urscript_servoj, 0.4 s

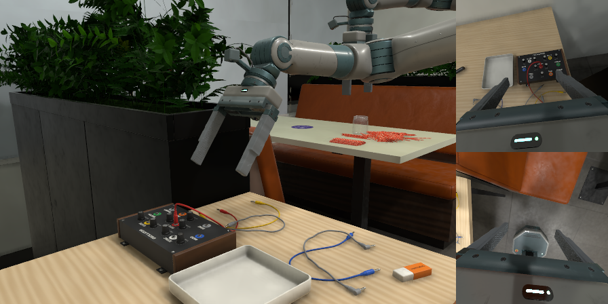R joints 106 6 -101 85 -73 82 -104, 600 64 262, 0 0 -100, 0 -100 0, 128. L joints 76 -12 84 94 98 57 -174, 584 664 156, 3 61 -79, 100 -7 -3, 128. Torso joints 728. Camera 63 1164 337, 69 -69 -22, -71 -70 -2
servoj([1.8568, 0.1109, -1.7661, 1.4898, -1.2753, 1.4382, -1.8101]) # right
rq_move(0) # right
servoj([1.3307, -0.2171, 1.4579, 1.6396, 1.7108, 0.9885, -3.0284]) # left
rq_move(1) # left
set_torso([0.728])

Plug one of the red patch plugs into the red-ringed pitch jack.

halt
